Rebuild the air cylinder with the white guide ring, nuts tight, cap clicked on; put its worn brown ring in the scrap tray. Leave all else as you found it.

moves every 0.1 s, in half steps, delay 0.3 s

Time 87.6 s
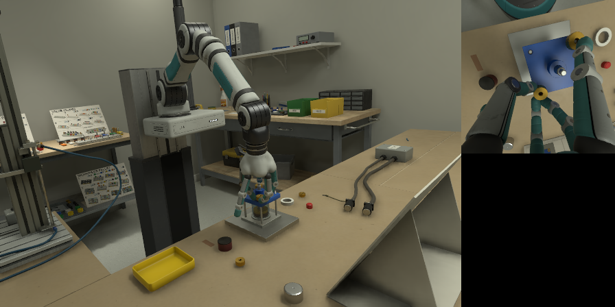C514 R515590459501599517595505469016t500483646i595469643m499517645r489509644l404468642e473468521

R498498510498398482500m504489497
R497498509500398483500
R496498511500398483500t500503498i502499499m501495498r503500499
R495498509500398483500t500499500i501500500m500499500r500499500
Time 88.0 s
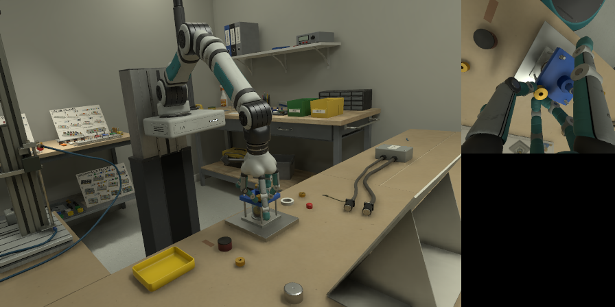C514 R515590459501598517594493535016t500483646i595469643m500517646r489509644l404468642e473468521

R493498508500424487500m501500500r500500499
R493500506502500501500m501500500r501501499
R495500502502570511500t500499500m502500500r501501499
R495500502502598518500i502499499m503500500r501502500l499500499
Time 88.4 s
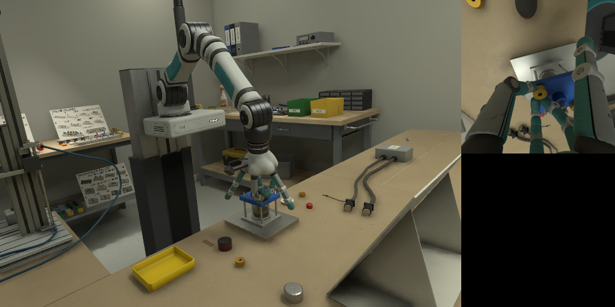C514 R516590460501599517535484592019t500482646i595469643m499519646r486509645l404468642e473467521

R495500502502604518500t500496499i504498497m507503500r499504500l497499498
R497500501502604518500m507504500r499504500
R497498501502602518500i503499498m504503500
R499498502500602517500t500500501l498499499
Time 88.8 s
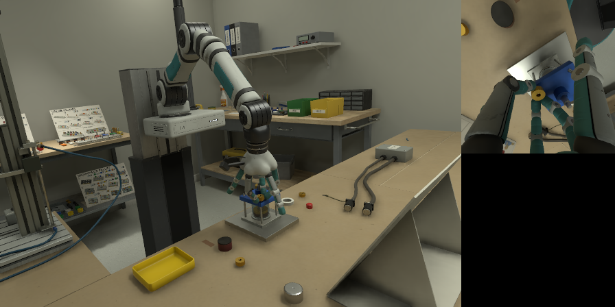C514 R515590460501598517575488566023t500480646i595469643m502519646r486513645l403469642e473468521

R499498502500602517500i508498494m503499501r501501501l493498495
R499498502502602518500t500500501i509497493m505498501r501502501l492498494
R498498499502602518500i509497493m505497501r501502501l495499496
R498498499502602518500i509497493m504498500l496499497
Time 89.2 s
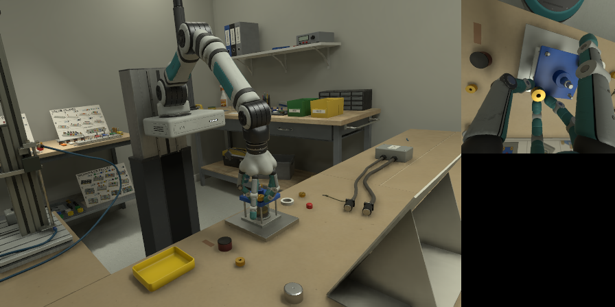C514 R515590460501599517600500494029t500477646i599468641m507522646r485516645l399467639e473467521

R497498501502602518500l496499497
R499498502500600517500i504499496r500501500
R499498502500600517500l496498496
R499498502502602518500i503499497l495498495
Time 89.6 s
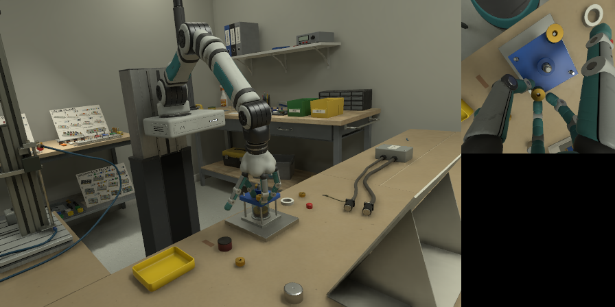C514 R515590460501598518567513426030t500477647i610464632m513519647r486518646l394466636e473468521

R497498501502602518500i502499498
R497498501502602518500
R497498501500602517500i503499497
R497498501500602517500
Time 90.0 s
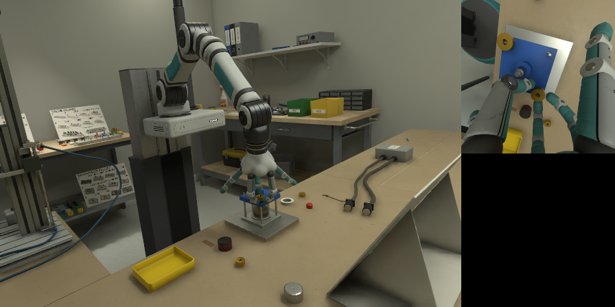C514 R515590460501598518495518402030t500477647i610464632m513519646r486519646l389464631e473468521

R499498502502600518500
R499498502502600518500i503499497
R499498502500602517500
R497498501500602517500
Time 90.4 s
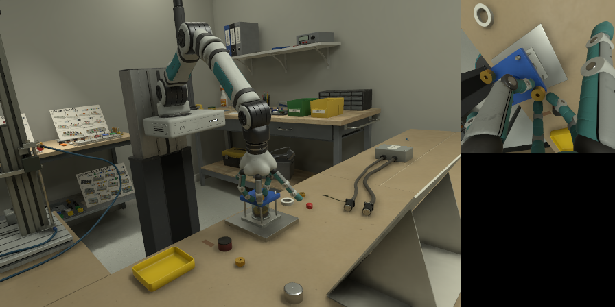C514 R515590460501598517433514427030t500477647i610464631m513519646r486519646l387463629e473467521

R497498501502602518500
R500498500502602518500t500501500m500499500r500499500
R500498500502600518500t500505500m498496500r503497500
R499498502500600517500
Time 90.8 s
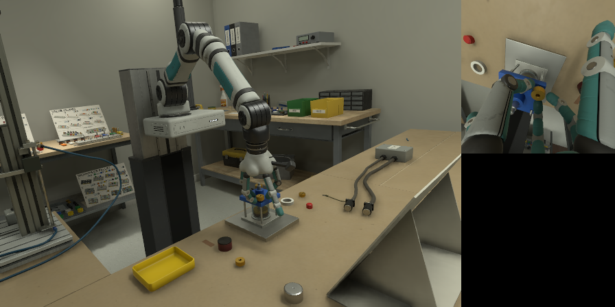C514 R515590460501598517400500504030t500477647i611464631m513519646r486519646l387463629e473467521

R497498501499574515500t500505500m497496500r503496500
R497498501500534506500t500505500m497496500r503496500
Rt500500499m497496500r500499500
Rt500503498i501500499m498498498r501498498l501500501
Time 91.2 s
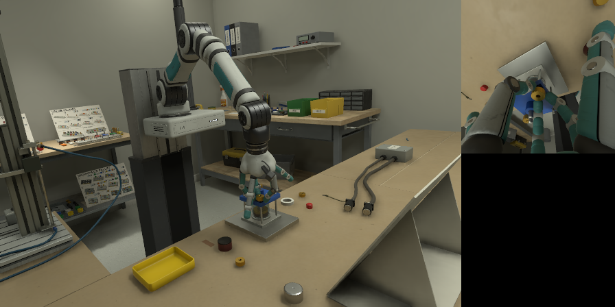C514 R515590460501598517430489570024t500481647i611464631m512516647r488517646l387463629e473468521

Rt500507496i499500500m497496497r503495497l504501503
R499498502500472496500t500510495i496501503m496494496r504493496l506502505
R499498502500430489500t500510495i494502505m496494496l506502505
R499498502500406483500i495502504l506502505
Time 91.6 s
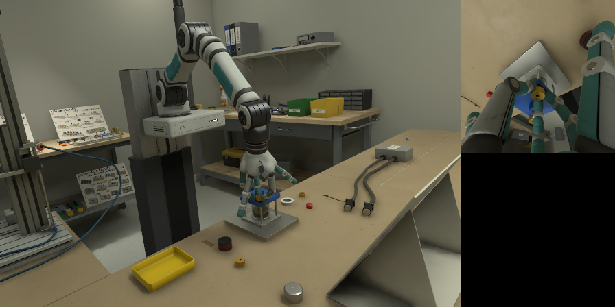C514 R515590460501598517436487575022t500481647i611464631m511515647r489516647l387463629e473468521

R499498502499398480500i497501502l506502505
R497496501499396480500i499501501r505494497l506502504
R499496502498396482500l506502504
R499498502498398482500i501500499r505495497l506502504
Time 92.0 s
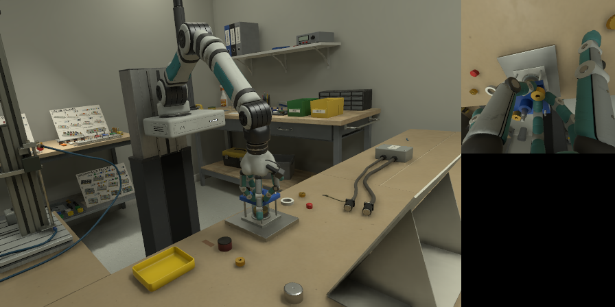C514 R515590460501598518406495532020t500482646i601467639m510515646r489515646l395466635e473468521

R499498502499398480500m498494497l507502504
R499498502499396480500l507502504
R499498502498396482500i497501502l507502504
R499498502500396483500i496501503r505496497l506502503
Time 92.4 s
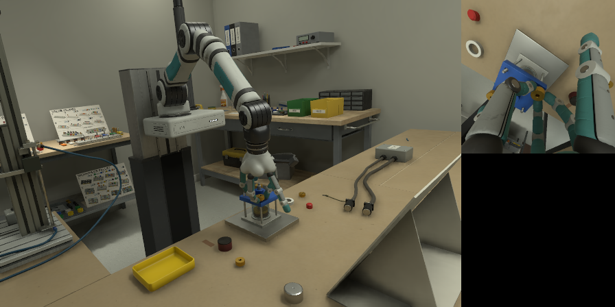C514 R515590460501599517410508457020t500482647i599468640m510515646r489514646l402468640e473468521

R499498502501396481500
R499498502501398481500i499500500
R499498504499398480500i503499498
R499498504499396480500
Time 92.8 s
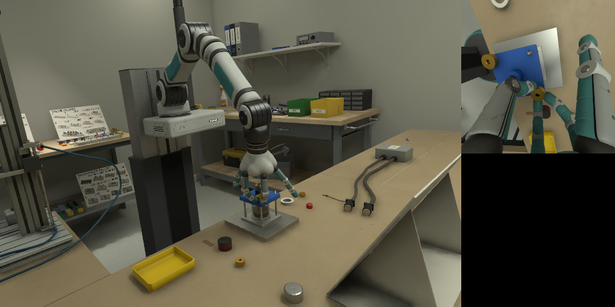C514 R515590460500599517469516406019t500482647i597469642m510515646r489514646l410470645e473468521

R499498504500396483500
R499498502500396483500
R499498502500398483500
R499498504500398483500m498493497r504496498
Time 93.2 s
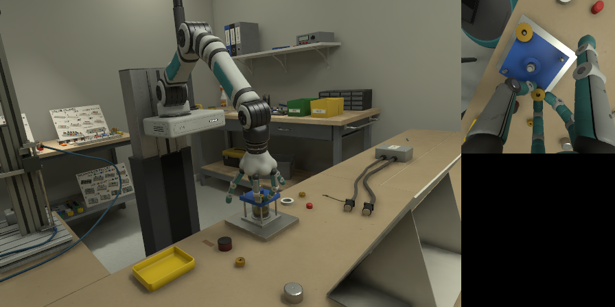C514 R515590460501599517546515412020t500482647i598468641m510515646r490514645l411471645e473467521

R499498504501396481500
R499498502499396480500
R497500501498396482500
R499500504498396482500
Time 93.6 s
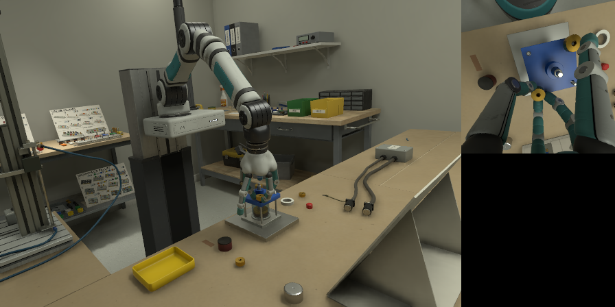C514 R515590460501599517595505470020t500482647i599468640m511515646r490514646l411471645e473467521

R499500504500398483500
R499498502500398483500
R499500502498396482500
R499500504499396480500
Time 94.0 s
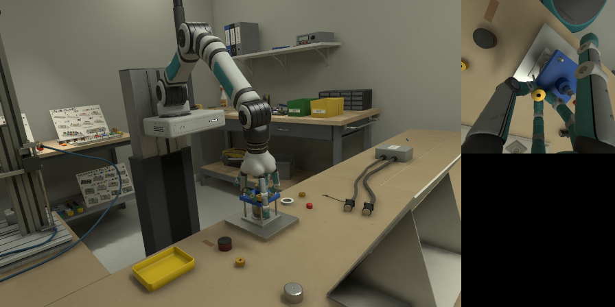C514 R515590460501599517588491546020t500482646i599468640m511514646r490515646l411471645e473467521

R499498504501398481500
R499498504499404485500
R499496504493440491500
R498492506489478496500
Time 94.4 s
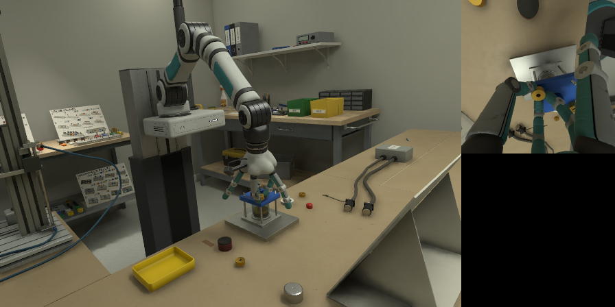C514 R515589460501599517529483594020t500482646i599468640m512514646r490515646l411471645e473467521

R498490506487496500500
R498488506487502501500m495494496r503495497
R499484504491502501500
R499482502
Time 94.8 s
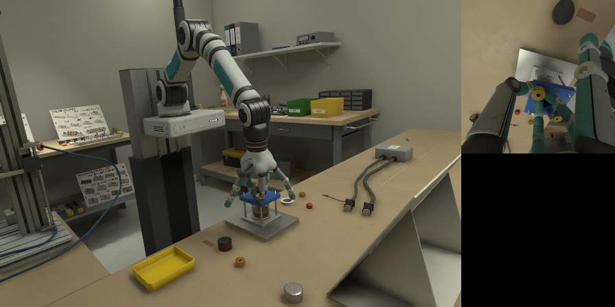C514 R515589460501599512491488599020t500482646i599468640m512514646r490515646l411471645e473465523

R498488499
R498494499
hold
hold
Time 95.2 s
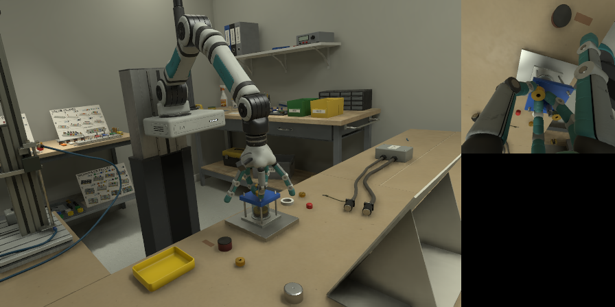C514 R515586461500600507492493599020t500483646i599468640m511515646r490515646l411471645e473461525

hold
R498482495500516500500
R499466487499536502500
R497464473499564504500
R496472464498590506500
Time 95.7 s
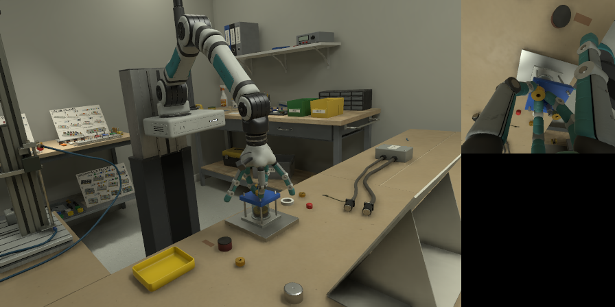C514 R515586460500600507494493600020t500483646i599468640m511515646r490515646l411471645e473461525

R496482460500602506500
R496490460498604506500
R494498457498606506500
R494502459498606506500
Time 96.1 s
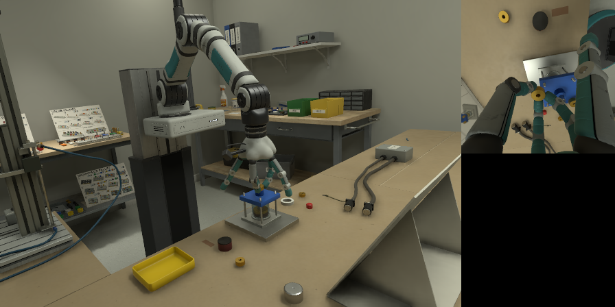C514 R515579454501600506546495589020t500483646i599468640m511515646r490515646l411471645e471461525

R496506460499604504500
R496512458497604503500
R496520458497606503500
R496528460497606503500
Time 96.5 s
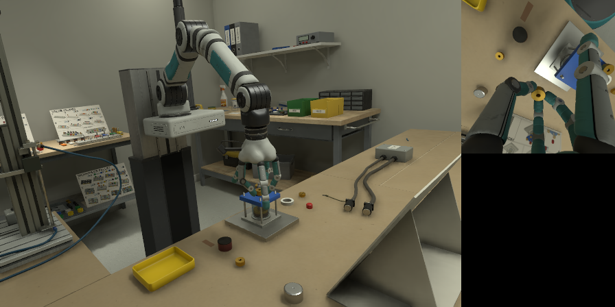C514 R514579444500600504596499529020t500483646i599468640m511515646r490515646l411471645e471466521

R496538460497604503500
R496550460497602501500
R495572462496598500500
R495590466496588500500
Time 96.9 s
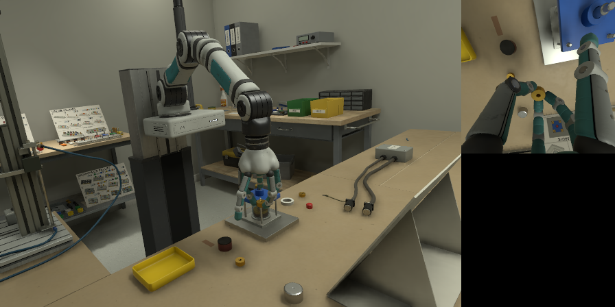C514 R514584436500600503592501461020t500483646i599468640m511515646r490515646l411471645e472475516

R498594478498562499500
R498586489498534499500r503494497
R499566497498514499500
R500544500498504499500t500507497m497495498r502496498
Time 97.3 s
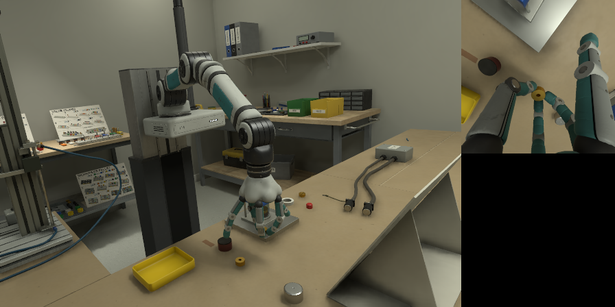C514 R513602427499600501537501407020t500483646i599468640m511515646r490515646l411471645e473492510

R499520502t500502499m499498499r501499499
R499506502t500499500m501500500r500501500
Rm501500500
Rm501501500r500501500
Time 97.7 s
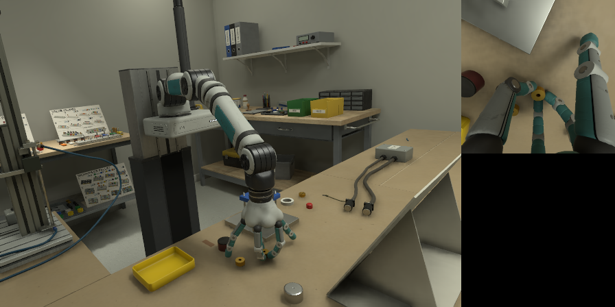C514 R513614426500600501528501404020t500482646i599468640m511515646r489515646l411471645e473506508

Rt500499500r499501500
Rt500497500m502503500r498503500
Rt500495500m502503500r498503500
hold
Rt500496500
R497494501
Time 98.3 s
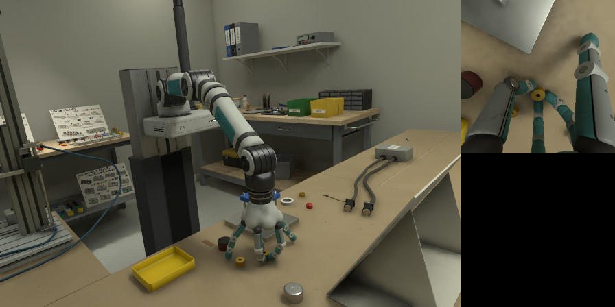C514 R513615426500600500528500404025t500480647i599468640m512516646r488517646l411471645e473506508

R497478501
R499456504500502500500t500501500i505498496l491497495
R499428508498508499500t500501500i509497493m500501500r499500500l484495491
R499410519498518499500i507498494l484495490
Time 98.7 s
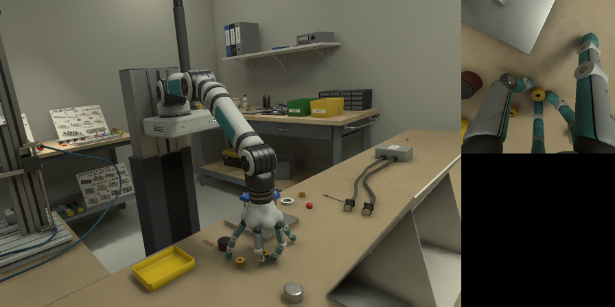C514 R513615426500600500528500404032t500475647i599468640m514519647r487519646l411471645e473506508

R501402537498536499500i505498496l486496490
R503404555498554499500i506498495l491497493
R504418570496570499500i506498494l494498495
R505434579494582498500l497499497
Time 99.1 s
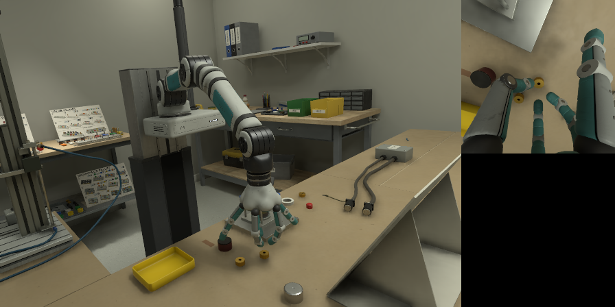C514 R513602427500600499521499402032t500476647i605466636m514519647r486519646l398467638e473492510

R505452583494586498500i503499497
R505464585493586495500i502499498l497499497
R503476584494586493500l498499498
R504482582495586492500i504499496
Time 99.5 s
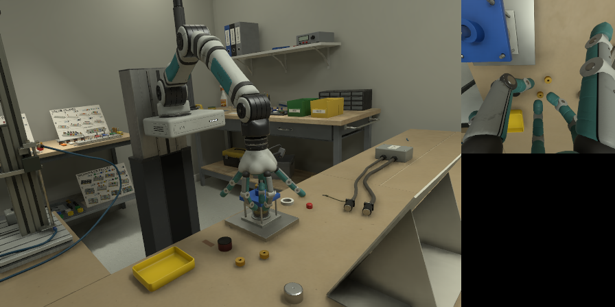C514 R514584441500600495471495404032t500476647i609465632m514520647r486519646l389464631e472467520

R503490578495584492500l496499496
R503496578495582492500l496499496
R503498578495580492500
R503502573495578490500
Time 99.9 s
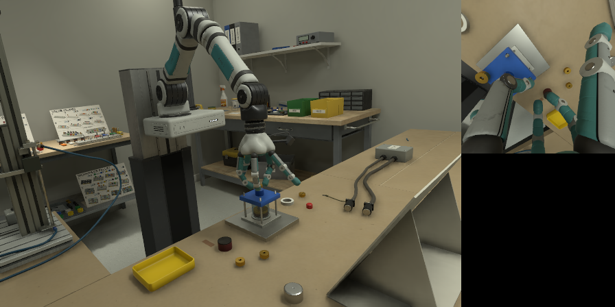C514 R515578459500599490419494442032t500476647i609464632m514520647r486519646l390464632e471452533

R504508570495574490500
R501512560495562490500
R501512543496544492500
R500508523500526496500
